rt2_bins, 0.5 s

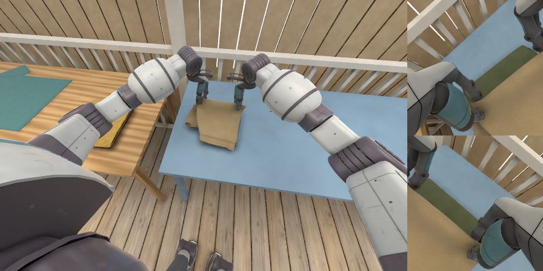R 758 82 930, -27 -8 -96, 92 29 -28, 3, tips 22 42 153, 30 66 155, 7 66 154. L 725 286 929, -28 -1 -96, -96 -2 28, 0, tips 28 -46 153, 38 -68 155, 4 -59 153. Base. Head 22 55. Camera 131 27 1508, 53 21 -82, 37 -93 0

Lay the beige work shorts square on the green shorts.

0 163 136 90 125 143 126 255 128 128 128 128 128 128 128 128 128 165 133 91 129 141 127 255 128 128 128 128 128 128 128 128 129 128 128 128 128 128
